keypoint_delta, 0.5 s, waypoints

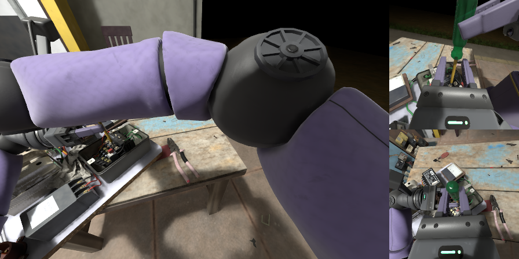R -235 149 248, -37 49 79, 91 2 41, 19. L -243 215 254, 94 0 35, 35 0 -94, 30. Camera 934, 0 68 74, 100 0 0

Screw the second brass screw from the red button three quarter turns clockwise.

R499501501518502506484501491 L500500500489500527509500473
